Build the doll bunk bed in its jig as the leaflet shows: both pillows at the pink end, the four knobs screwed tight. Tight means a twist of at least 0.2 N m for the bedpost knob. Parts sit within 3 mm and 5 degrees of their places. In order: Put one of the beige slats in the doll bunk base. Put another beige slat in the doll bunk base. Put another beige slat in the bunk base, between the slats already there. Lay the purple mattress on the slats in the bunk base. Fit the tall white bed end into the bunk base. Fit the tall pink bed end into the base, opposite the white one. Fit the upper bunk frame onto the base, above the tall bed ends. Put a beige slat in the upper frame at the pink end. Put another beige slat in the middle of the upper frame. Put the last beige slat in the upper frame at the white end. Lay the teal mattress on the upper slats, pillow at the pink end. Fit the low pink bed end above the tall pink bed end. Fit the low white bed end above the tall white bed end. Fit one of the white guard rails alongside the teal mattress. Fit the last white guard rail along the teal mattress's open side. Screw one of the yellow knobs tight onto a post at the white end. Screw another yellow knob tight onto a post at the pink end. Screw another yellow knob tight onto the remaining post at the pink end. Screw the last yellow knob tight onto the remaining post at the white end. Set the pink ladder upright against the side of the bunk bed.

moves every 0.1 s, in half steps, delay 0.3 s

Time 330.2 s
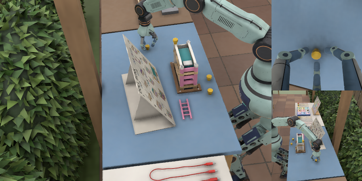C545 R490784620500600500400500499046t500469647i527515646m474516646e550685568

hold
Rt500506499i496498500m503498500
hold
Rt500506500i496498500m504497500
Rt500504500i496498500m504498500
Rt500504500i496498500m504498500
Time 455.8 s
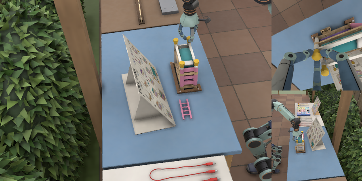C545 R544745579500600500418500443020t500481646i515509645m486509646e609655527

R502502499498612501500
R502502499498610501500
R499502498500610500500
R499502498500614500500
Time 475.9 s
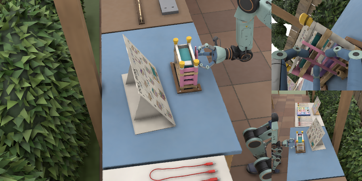C545 R552765564400494494494600499045t500471632i527515633m473515633e608682555

R500504500501502507500
R500508500500502516500i491498497
R502510499499502518500m509499497
R502510499500502516500
R502510499500502510500i490498496m510498496
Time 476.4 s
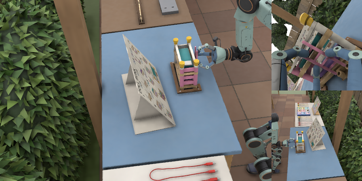C545 R552765564401490494490600500045t500471632i527515633m473515633e606686556

R500508500
R500506500
Ri489498496m511498496
R501504502i489498495
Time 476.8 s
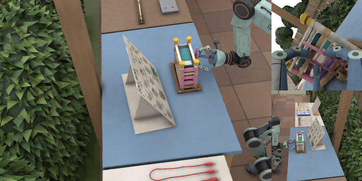C545 R552767564402481496481598500045t500471632i527515633m473515633e604693557

R503504500m512498495
R502504499500500497500i488498495
hold
R496500501501500494500i487498495m513498495
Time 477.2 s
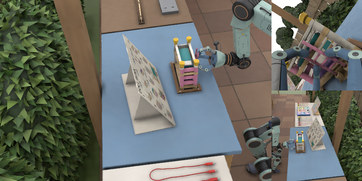C545 R553767564402481496481598500045t500471632i527515633m473515633e604693557

R493502501501500492500i487498494
Rm514498494
Ri486498494
R500500500499500498500
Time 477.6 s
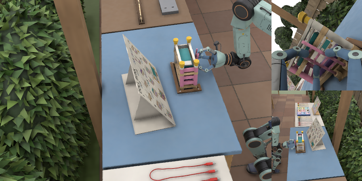C545 R552768564401484496484599500045t500471632i527515633m473514633e604692557

hold
Ri485498493m515498493
hold
R500508500m516498493
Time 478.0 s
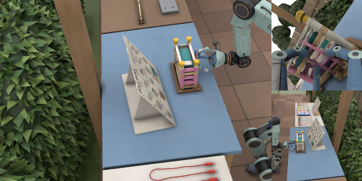C545 R552768564401486496486599500045t500471632i527515633m473515633e604691557

R500516500i484498493
R500516500i484498492
R500514500m517498492
R497508500i483498492
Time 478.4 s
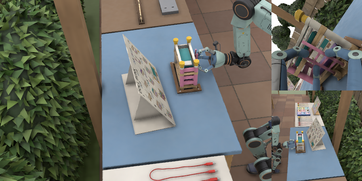C545 R552770564401486496486599500045t500471632i527515633m473515633e604693557

R496502501i483498492
Ri482499492m518499492
R498502501
hold
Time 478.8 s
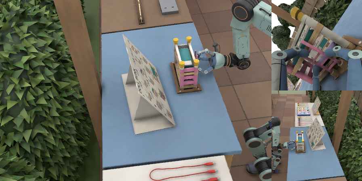C545 R551772564401486496486599500044t500471632i527514633m473514633e603694557

R500502500i481499491m519500491
Rt500496502i485502496m515503496
Rt500495503i485503497m514504497
Ri486503497
Ri487503497m513504497
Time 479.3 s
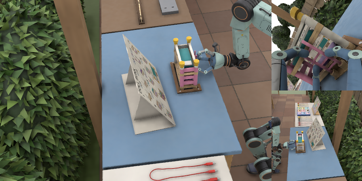C545 R551772564401486496486599500045t500470633i527514633m473514633e603694557

Ri488503497m512504497
Ri489504498m511504498
R503504500i490504498m511504498
R506504501m510505498
